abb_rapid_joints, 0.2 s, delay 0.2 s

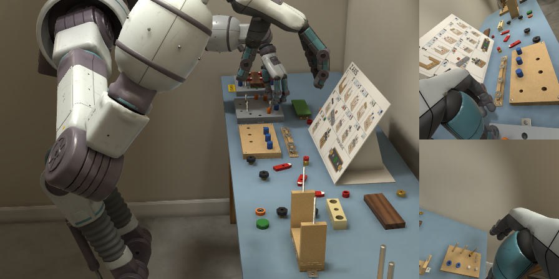R joints 31 71 35 117 70 -111 25, 470 -601 1352, 1 1 -100, 96 -26 1, 119, tips 21 -14 152, 30 130 154, 6 130 155. L joints 28 64 -17 97 92 -66 -51, 591 450 899, -1 0 -100, -50 86 1, 26, tips 21 -35 153, 33 -81 155, 9 -82 155. Torso joints 530. Base. Camera 331 -1613 1696, 0 91 -42, 100 -2 -3
T_ROB_R: MoveAbsJ [30.9,70.5,35.0,116.6,69.6,-111.3,24.7], vmax, fine, tool0;
T_ROB_R: g_MoveTo 119.0;
T_ROB_R: Set_thumb [21.3,-13.6,151.9];
T_ROB_R: Set_index [29.9,129.6,153.6];
T_ROB_R: Set_middle [5.8,130.3,154.5];
T_ROB_L: MoveAbsJ [28.0,63.8,-17.2,97.3,92.4,-66.0,-51.4], vmax, fine, tool0;
T_ROB_L: g_MoveTo 26.4;
T_ROB_L: Set_thumb [21.2,-34.6,153.0];
T_ROB_L: Set_index [33.4,-81.2,154.9];
T_ROB_L: Set_middle [8.6,-81.6,154.7];
Set_torso [530.3];
Set_base [0.0,0.0,0.0];

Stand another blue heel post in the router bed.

T_ROB_R: MoveAbsJ [30.9,70.5,34.9,116.5,69.7,-111.3,24.7], vmax, fine, tool0;
T_ROB_R: Set_thumb [21.2,-13.5,151.9];
T_ROB_R: Set_index [30.0,129.5,153.6];
T_ROB_R: Set_middle [5.7,130.2,154.5];
T_ROB_L: MoveAbsJ [26.7,62.4,-20.0,109.2,84.2,-62.8,-38.2], vmax, fine, tool0;
T_ROB_L: g_MoveTo 26.3;
T_ROB_L: Set_thumb [21.2,-34.8,153.0];
T_ROB_L: Set_middle [8.6,-82.1,154.7];
Set_base [-0.1,0.2,0.0];
